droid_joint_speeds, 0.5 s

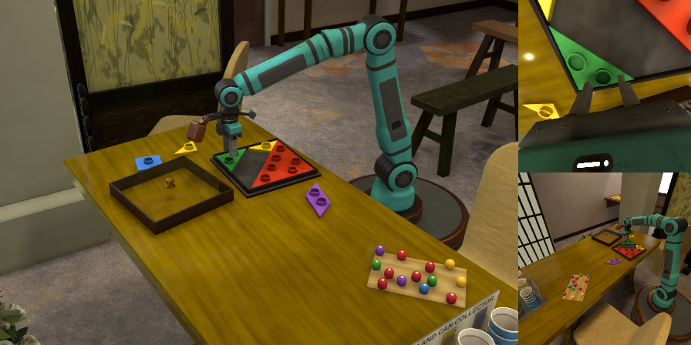R joints 23 11 101 0 68 -14, 693 -263 72, 1 0 -100, 16 99 0, 45. Base. Camera 1700 1205 1041, -53 -68 -51, -79 61 0

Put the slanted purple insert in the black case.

[-0.23, -0.20, 0.19, 0.00, 0.01, 0.21, 0.59, 0.000, 0.000, 0.000]
